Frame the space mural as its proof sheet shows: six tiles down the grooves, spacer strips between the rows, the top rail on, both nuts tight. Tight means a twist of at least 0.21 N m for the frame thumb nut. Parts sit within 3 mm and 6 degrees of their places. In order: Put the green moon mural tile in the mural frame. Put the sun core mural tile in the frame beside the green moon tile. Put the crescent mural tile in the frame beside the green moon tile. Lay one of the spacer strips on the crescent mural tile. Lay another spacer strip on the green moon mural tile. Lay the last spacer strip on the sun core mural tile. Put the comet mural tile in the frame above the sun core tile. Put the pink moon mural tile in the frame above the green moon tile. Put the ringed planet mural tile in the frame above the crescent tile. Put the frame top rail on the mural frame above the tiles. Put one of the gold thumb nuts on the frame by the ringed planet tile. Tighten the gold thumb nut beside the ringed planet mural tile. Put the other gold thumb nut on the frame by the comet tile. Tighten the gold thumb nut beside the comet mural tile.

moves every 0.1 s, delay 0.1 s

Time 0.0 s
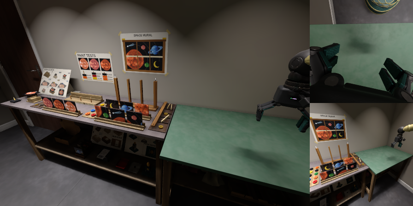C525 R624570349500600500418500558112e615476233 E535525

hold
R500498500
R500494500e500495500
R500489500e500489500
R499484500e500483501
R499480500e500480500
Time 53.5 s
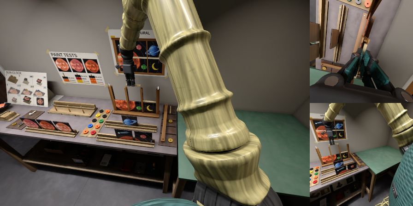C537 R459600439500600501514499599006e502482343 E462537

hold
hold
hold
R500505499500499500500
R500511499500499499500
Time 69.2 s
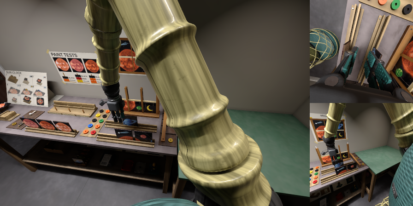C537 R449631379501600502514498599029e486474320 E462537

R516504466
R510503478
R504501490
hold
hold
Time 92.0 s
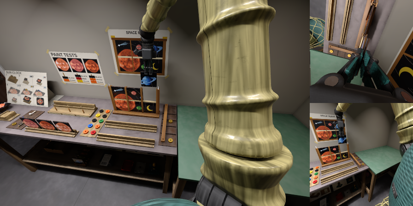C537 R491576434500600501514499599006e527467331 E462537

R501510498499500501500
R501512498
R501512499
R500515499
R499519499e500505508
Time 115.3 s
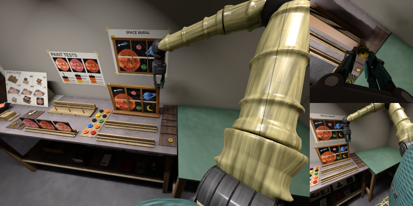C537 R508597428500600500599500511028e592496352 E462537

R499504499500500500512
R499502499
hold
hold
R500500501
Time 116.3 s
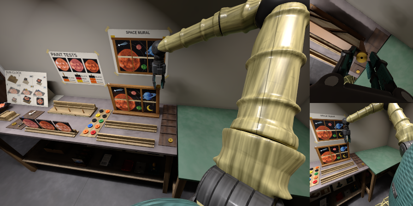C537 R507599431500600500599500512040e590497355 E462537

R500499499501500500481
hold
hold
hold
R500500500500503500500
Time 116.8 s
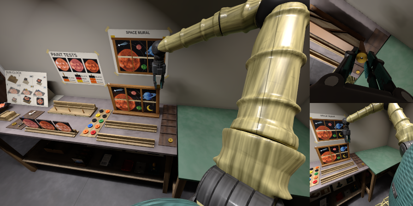C537 R507598431500600500599500512028e590497354 E462537

R500500500500522500500
R500500500500542500490
R500500500500551500500
R500500499500554500500e470475489
R501500499500554499500
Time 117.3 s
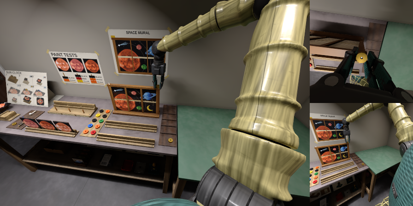C537 R507599431500600500592500460028e582490352 E462537

R501500499500554499500
R501500498500554499500
R502500498499553499500
R502500497499553499500
R502500497499553499500
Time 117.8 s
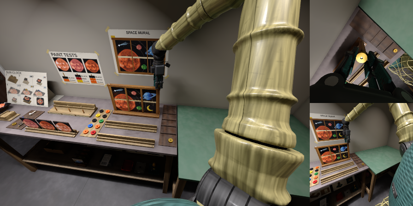C537 R507599432499600500505500400028e559476343 E462537

R502500496499554499500
R502500496499554498500
R502500495498554498500
R501500495498554499500
R501500494499554499500
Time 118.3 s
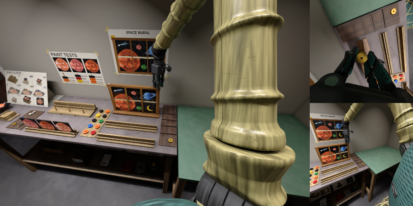C537 R507599432499600501418500443028e534470337 E462537

R501500494499553499500
R501500494498553499500
R500500494498553500500
R500500494499554500500
R500500496499554499500
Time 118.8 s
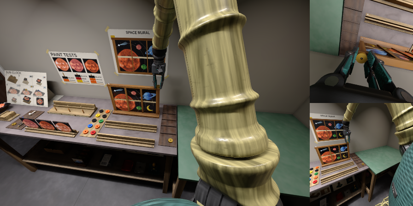C537 R508599432499600501405499530027e514471333 E462537

R500500496498553499500
R500500496499553499500
R500500496499554499504
R500500496499549499500
R500500496499531499500
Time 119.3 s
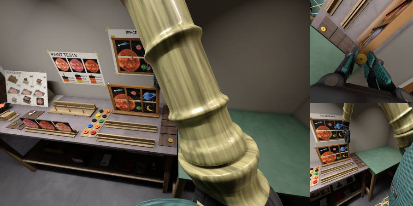C537 R508599432500600501484499599026e486480329 E462537

hold
hold
hold
hold
hold
R499500497499500500513
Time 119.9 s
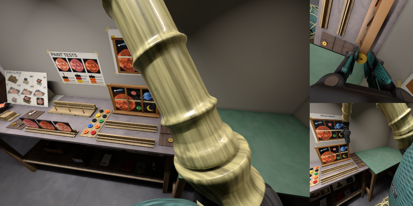C537 R507599432500600501502499600027e483481329 E462537

R499500499499497500500
R499500499499478500500
R500500500499458500500
R502499500500450500500
R501499500500448500500
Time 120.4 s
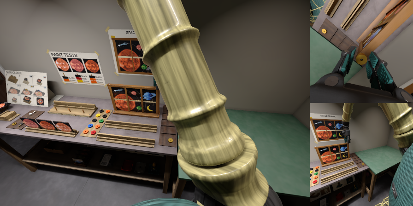C537 R507599432500600500451500587040e495476331 E462537

R499499499500448500500
R499499499500448500500
R500499500500448500500
R500499500500448501500
R500499500500448501500
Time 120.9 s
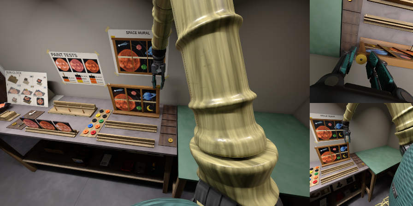C537 R507599432501600500401501516040e514471334 E462537

R500499499500448500500
R500500499500448500500
R500499499500448500500
R500499499500448500500
R500500499500448500500
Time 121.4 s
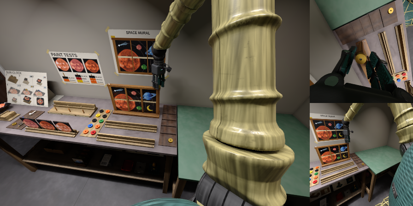C537 R508599431501600500441500419040e544472340 E462537

R500500500500448500500
R500499500500448500500
R500500499500449500500
R500500499500448500500
R500499500500448500500
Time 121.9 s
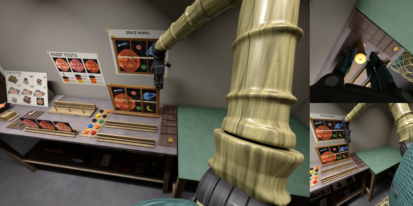C537 R508599431501600500527500404040e563478345 E462537

R500500499499449500500
R500500499499449500500
R499500500500447500500
R499499499500448500500
R500500499500448500500
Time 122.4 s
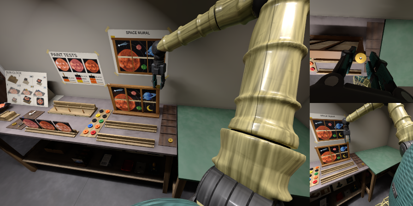C537 R508599431501600500598500480040e586493353 E462537

R500500499500448500500e527528511
R500500499500452500500
R500500500500471500500
R499499499500490500500
hold
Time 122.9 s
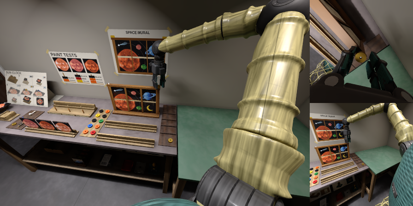C537 R508599431500600500589500545040e595502356 E462537

R499499498500500500481
hold
hold
hold
R500500500500504500500
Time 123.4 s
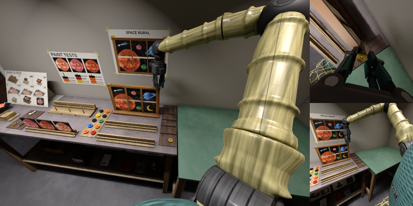C537 R508598431500600500589500545028e595502356 E462537

R500500500500522500500
R500500500500542500490
R500500500500552499500e477476491
R501500500500553499500
R501500500500553499500
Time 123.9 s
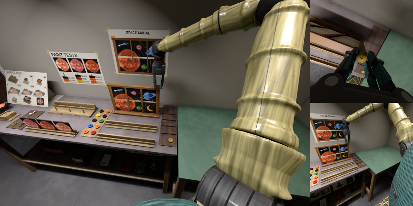C537 R508598431500600500599500485027e589495354 E462537

R502500500500554499500
R502500500500554499500
R502500499500553499500
R502500498500553499500
R501500498499554499500
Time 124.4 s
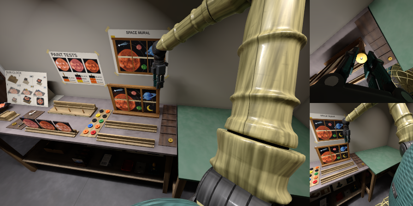C537 R507599432499600501531501405026e568479346 E462537

R502500498499554499504
R502500498499553499500
R502500498499553498500
R501500498499553498500
R501500498499553499500
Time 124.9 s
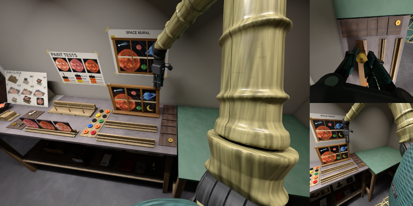C537 R507599432499600500445500417027e549472341 E462537

R501500497499553499500
R501500497499554499500
R501500498499554499500
R501500498499553499500
R501500498499553499500
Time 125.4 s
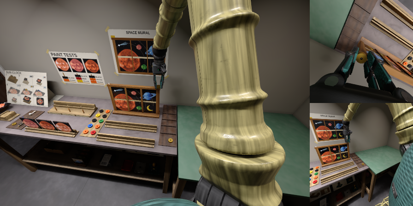C537 R508599432499600501401499512026e519470334 E462537

R500500498499553499500
R500500498499554499500
R500500498499553499500
R500500498499553498500
R500500498499554498500
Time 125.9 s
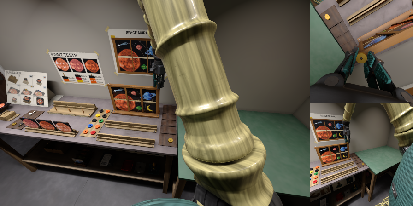C537 R508599432499600500456499590026e495476331 E462537

R500500498499550499500
R500500499500531499500
R500500499500511499500
hold
hold
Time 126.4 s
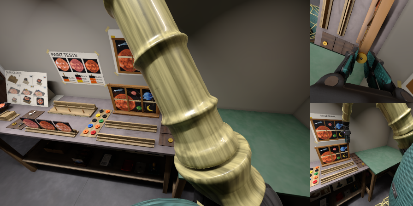C537 R508599432500600500502500600026e484481330 E462537

R500500499500500500513
hold
hold
hold
R500499499500489499500
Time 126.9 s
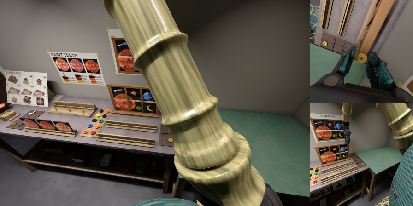C537 R508599432500600500502500600040e484481330 E462537

R500499499500467500500
R500499500500452500500
R501500500500449500500
R500500500500448500500
R499499499500448500500
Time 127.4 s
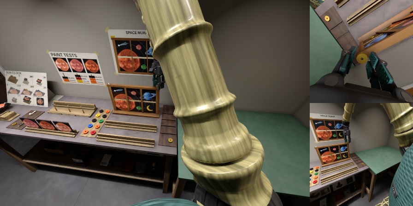C537 R508599432501600500428500569040e502474332 E462537

R500499499500448500500
R500499499500448500500
R500499500500447501500
R500500500499448500500
R500500499500448500500
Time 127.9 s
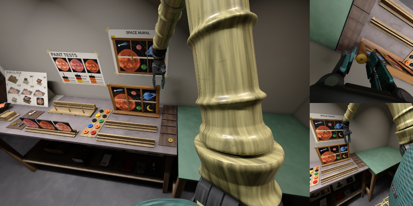C537 R508599432500600500401500486040e523470335 E462537

R499499499500448500500
R500499499500448500500
R500499500500448500500
R500500500500448500500
R500500500500449500500
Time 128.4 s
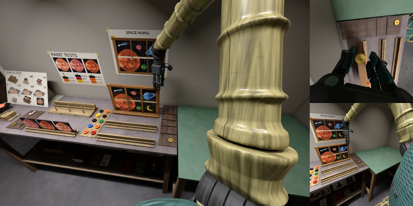C537 R508599432501600500468501405040e552473341 E462537

R500500499499449500500
R499500499499448500500
R499500499500447501500
R500500499500448501500
R500500499500449500500
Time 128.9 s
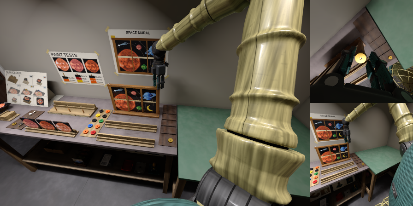C537 R508599431500600500563500422040e574484348 E462537

R500500500500448500500
R499500500500448500500
R500499499500448500500e530527512
R500499499500448500500
R500500499500448500500
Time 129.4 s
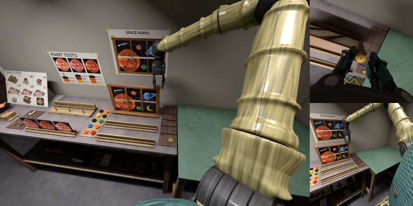C537 R508599431500600500600500500040e588495354 E462537

R500500499500459500500
R499500499500481500500
hold
R499499499500500500500
R500499499500500500481
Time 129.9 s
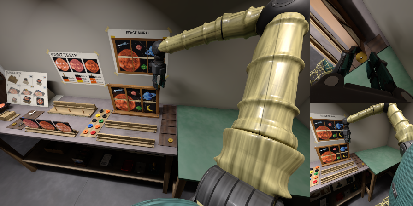C537 R508599431500600500589500545040e595502357 E462537

hold
hold
R500500500
hold
hold
R500500500500512499490
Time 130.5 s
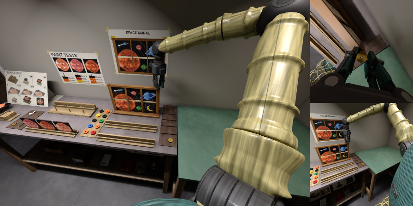C537 R508599431500600500589500545028e595503357 E462537

R500500500500533500500e488486495
R500500500500548500500
R500500500500552499500
R501500500500553499500
R501500500500554499500e470475488
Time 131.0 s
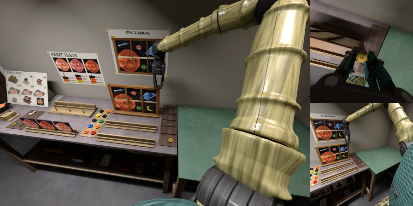C537 R507599431499600500594501465027e585491352 E462537

R502500500500553499500
R502500500500554499500
R502500499500554499500
R501500498500553499500
R501500498499553499504
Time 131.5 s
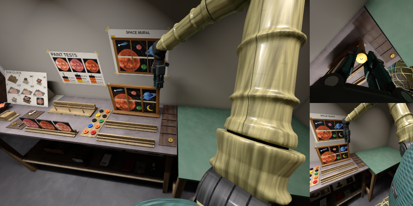C537 R507599432499600501521501402026e566479345 E462537

R502500498499553499500
R502500498499553498500
R502500498499554498500
R501500498499554499500
R501500497499554499500e454493490
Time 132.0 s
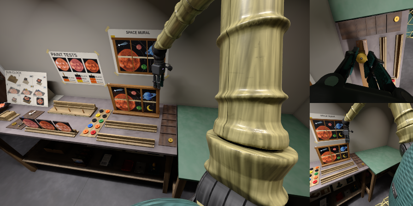C537 R508599432499600501429500429027e542471339 E462537

R501500497499553499500
R501500497499553499500
R501500498499553499500
R501500498499553498500
R501500498499553498500
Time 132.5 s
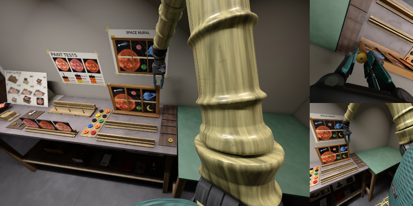C537 R508599432499600501401499512026e523470335 E462537

R500500498499553499500
R500500498499553499500
R500500498499553499500
R500500498499553498500
R500500498499553498500
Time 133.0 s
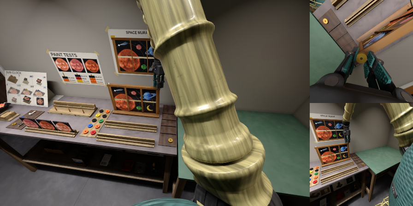C537 R508599432499600500466499594026e493477330 E462537

R500500499499541499500
R500500499500520499500
hold
hold
R500500499500500500513
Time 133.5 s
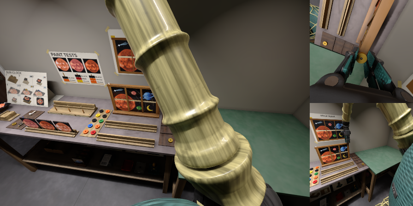C537 R508599432500600500502500600026e485481330 E462537

hold
hold
hold
R500499499500497500500
R500499499500478500500
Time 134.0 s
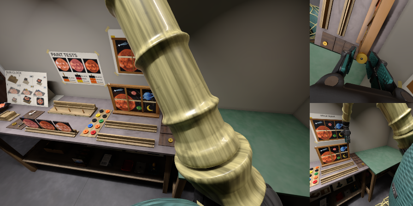C537 R508599432500600500500500600040e485481330 E462537

R500500500500458500500
R501500500500449500500
R501499500500447500500
R499499499500448500500
R499499499500448500500
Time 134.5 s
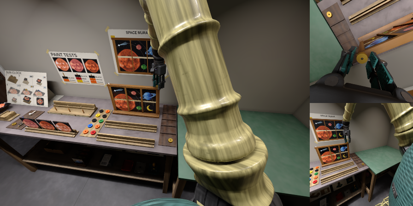C537 R508599432500600500421500561040e506473332 E462537

R500499499500448500500
R500500500500448500500
R500500499500448500500
R499499499500448500500
R500499499500448500500
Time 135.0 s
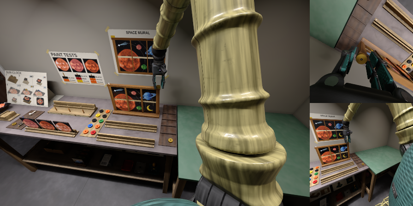C537 R508599432501600500406501467040e531470336 E462537

R500500500499448500500
R500500500499448500500
R500500500500448501500
R500499499500448501500
R500499499500448500500
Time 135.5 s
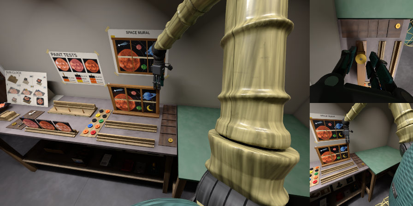C537 R508599431500600500478500402040e556475343 E462537

R500500499500449500500
R499500500500448500500
R500500499500448500500
R500500499500448500500
R499500499500448500500
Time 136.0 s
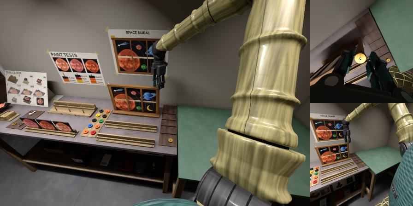C537 R508599431500600500570500428040e577485349 E462537

R499500499500448500500
R500500499500448500500
R500500499500449500500
R500500499500448500500e525528512
R499500500500452500500
